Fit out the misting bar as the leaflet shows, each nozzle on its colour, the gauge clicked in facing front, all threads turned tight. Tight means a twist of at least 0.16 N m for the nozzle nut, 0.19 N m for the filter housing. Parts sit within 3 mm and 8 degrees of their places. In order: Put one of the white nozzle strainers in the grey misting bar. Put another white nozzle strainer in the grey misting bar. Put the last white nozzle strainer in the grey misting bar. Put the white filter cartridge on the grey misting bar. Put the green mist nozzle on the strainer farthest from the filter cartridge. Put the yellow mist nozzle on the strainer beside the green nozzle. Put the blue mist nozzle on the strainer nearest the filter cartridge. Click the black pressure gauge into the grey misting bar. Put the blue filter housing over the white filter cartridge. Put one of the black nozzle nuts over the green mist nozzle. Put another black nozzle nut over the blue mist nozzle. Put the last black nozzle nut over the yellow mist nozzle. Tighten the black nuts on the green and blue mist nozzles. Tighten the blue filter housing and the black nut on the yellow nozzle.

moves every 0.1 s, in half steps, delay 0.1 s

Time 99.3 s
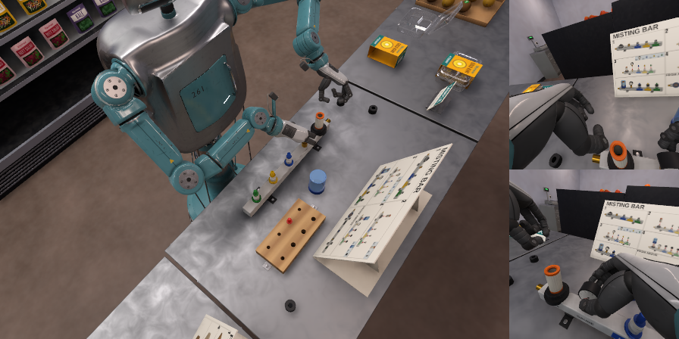C558 R519738427536581546580499440035t516522624i521572625m504571625e428708371 L545722447494590456401501514015t517474606i517432608m507456574e524671544

R492482490t500490500i500510500m500511500 L500466502496490501500
R487470483t500485500i500515500m500516500 L500450502492484501500
R483466479t500487500i500512500 L498444502490480500500
R485466469500502500500t500492500e491484470 L498450500492484501500
R486468455502506500500e486484465 L500462500496488501500
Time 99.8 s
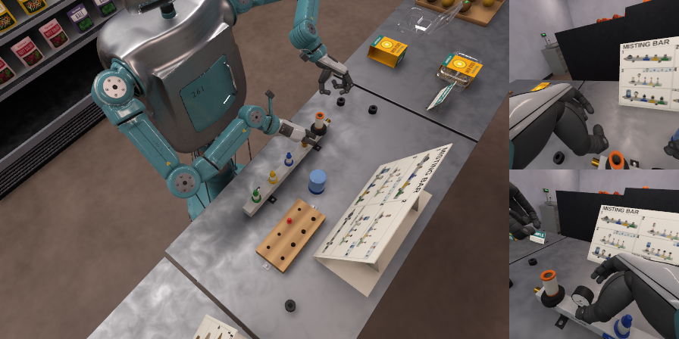C558 R516731423536581546580498440065t515507624i521587626m504587625e426707367 L545712447500587450400501502015t517474606i517432608m507456574e524669544

R488476433502512500500e474486463 L502478498
R489486413502518500500e464490461
R495496404502522498500e462492465 L500498500
R499508402504524499500e463494471
R507520404504524499500e467498480
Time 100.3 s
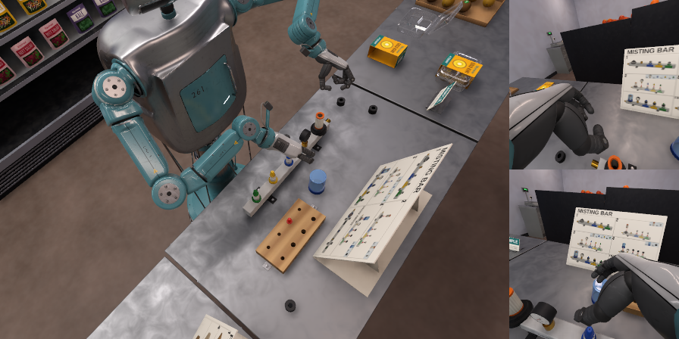C558 R514727402543580542570499429068t515505624i521588626m504588625e419703357 L545707447501586449400500498015t517474606i517432608m507456574e525668544

R513532407502524498500e473500489
R517538426500518498500
R520540455500512498500
R520536481500508500500
R516526501
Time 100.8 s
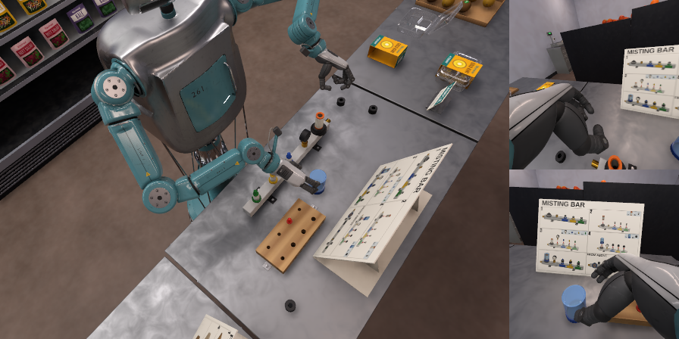C558 R519736383550579536558501418068t515505624i521588626m504588625e413704355 L545708447501586449400500498015t517474606i517432608m507456574e525668544

R511514506
hold
hold
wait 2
R506506503
R509514506
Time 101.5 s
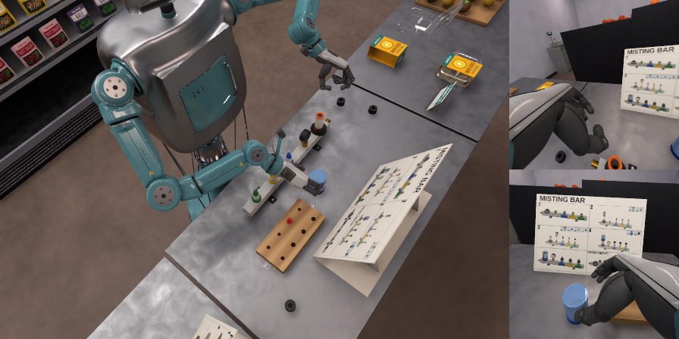C558 R520739383550579535557500418068t515505624i521588626m504588625e415705357 L545708447501586449400500498015t517474606i517432608m507456574e525668544

R513522508
R516524511500498498500
R518524513
R516524511
R514524511
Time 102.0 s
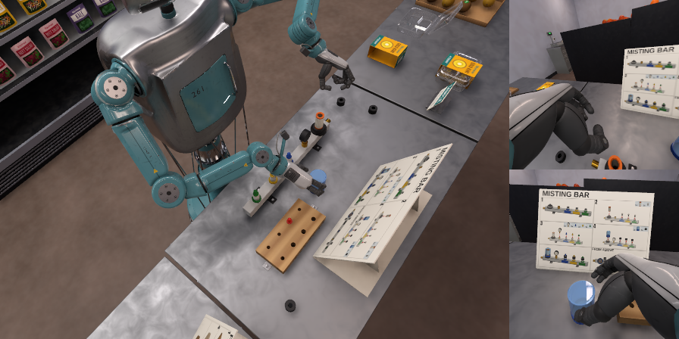C558 R524744386550579536558500419068t515505624i521588626m504588625e418707361 L545708447501586449400500498015t517474606i517432608m507456574e525668544

R512522510e514502511
R511516508
R509512506
hold
hold
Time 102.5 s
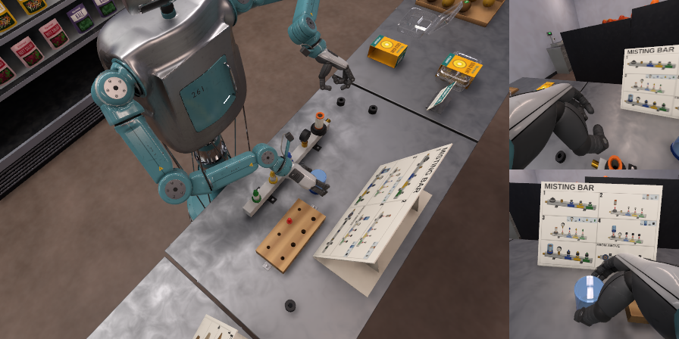C558 R527749388550579536558500418068t515505624i521588626m504588625e421708364 L545708447501586449400500498015t517474606i517432608m507456574e525668544

R500500500
hold
Rt500504500i500498500m500497500
Rt500506500i500496500m500495500
Rt500506500i500496500
Rt500505500i500496500m500495500
Rt500504500i500495500m500495500
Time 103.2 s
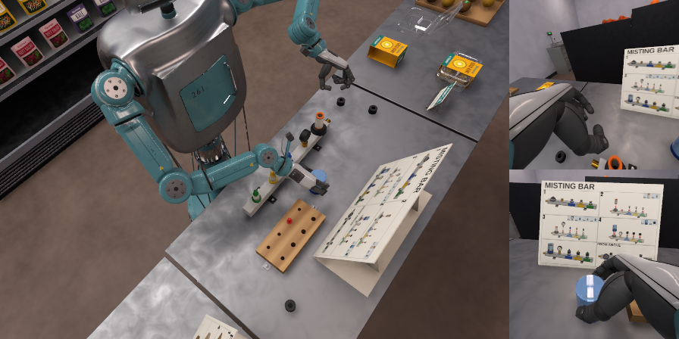C558 R528750388551578536558500418058t515511624i521584626m504583625e421708364 L545708447501586449400500498015t517474606i517432608m507456574e525668544

Rt500504500i500495500m500495500
Rt500504500i500495500m500495500
Rt500499500i500495500m500501500
Rt500501500i500499500m501500500
Rt500506500i500498500m500499500
Rt500511499i500496499m500497499
Rt500512499i500494499m500496499
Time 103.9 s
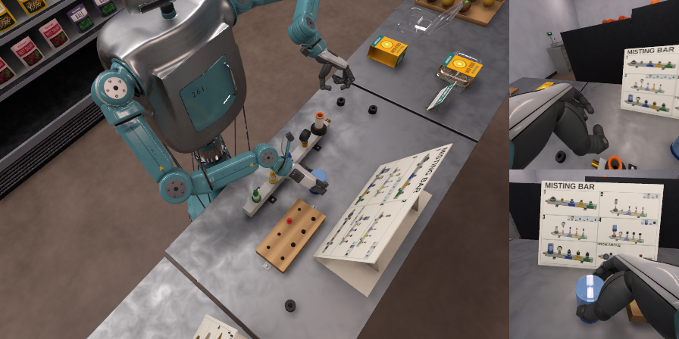C558 R528750388551578536558500418051t515513625i521579626m504579625e421708364 L545708447501586449400500498015t517474606i517432608m507456574e525668544

hold
Rt501511499i500492499m500495500
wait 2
R500488500
R502472502
R503452515500496500500
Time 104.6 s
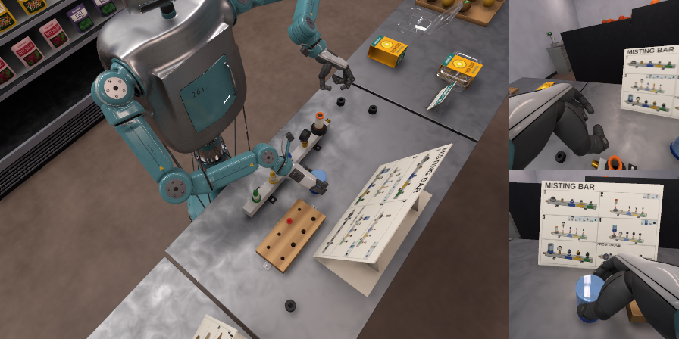C558 R528749388550579536558500418049t515514625i521578625m504579626e421708364 L545708447501586449400500498015t517474606i517432608m507456574e525668544

R505438531500490502500
R507426550500484502500e526474490
R509422563500480500500e534470492
R510424569500478500500e539470499
R509428573500476500500e542472505
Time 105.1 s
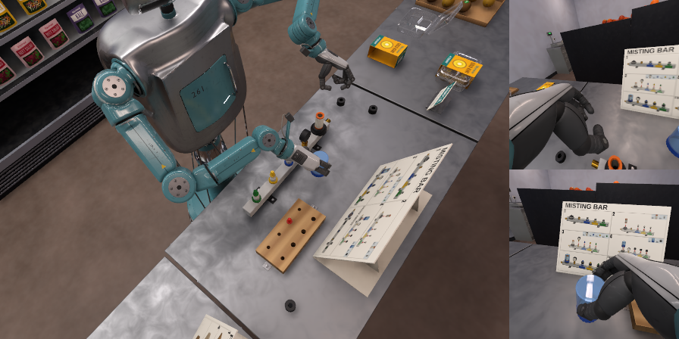C558 R529732398546579541566500425049t515514625i521578625m504579626e426703362 L545708447501586449400500498015t517474606i517432608m507456574e525668544

R510432579500474500500e545470510
R512438583500474500500e548470517
R513444586500474500500e548470525
R512450590500474500500e549472531
R513464596500476500500e548474539
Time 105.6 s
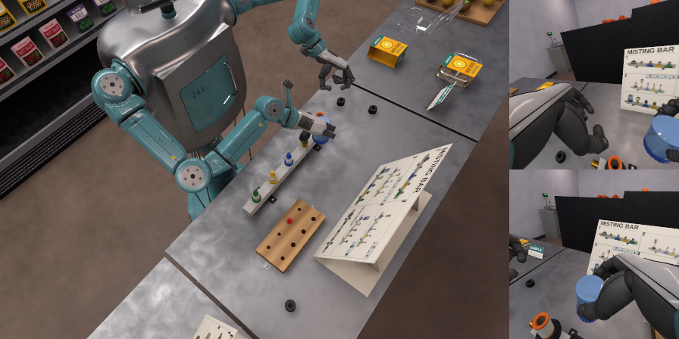C558 R531715420535579550582500442049t515514625i521578625m504579626e438695366 L545707447501586449400500498015t517474606i517432608m507456574e525668544

R513480598500480500500e549462535
R510504581500484500500e541458521 L500500500498500500500
R506528556500490500500e528468513
R503534529502494500500e513482506
R502526511e504492501
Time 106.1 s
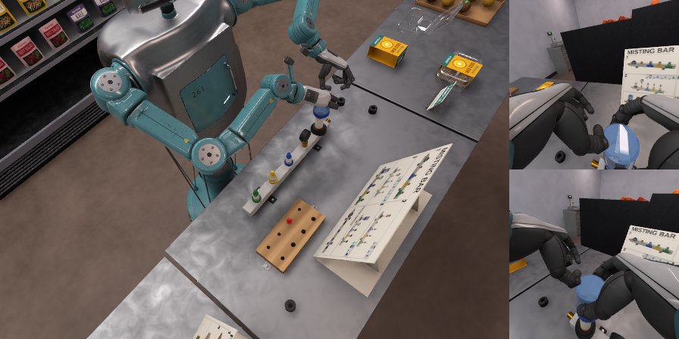C558 R534712443526579555590500457049t515514625i521578625m504579626e450686373 L545708447501586449400500498015t517474606i517432608m507456574e525668544

R500514500e500498498
R500504498
hold
hold
R498506500496500501500
R496514499493500503500
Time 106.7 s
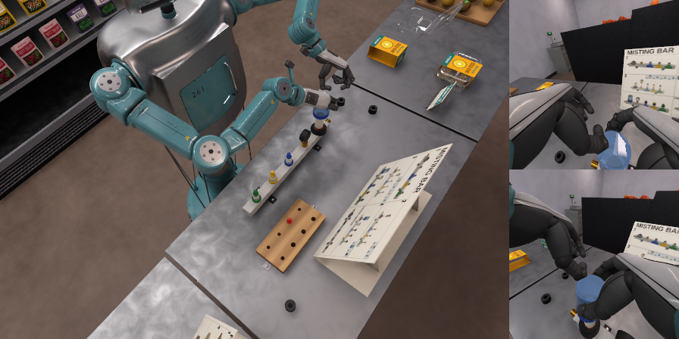C558 R534716444526579556591500458049t515514625i521578625m504579626e450685373 L545708447501586449400500498015t517474606i517432608m507456574e525668544

R498524500
R500534500
R500538500
R500540500
R500536500
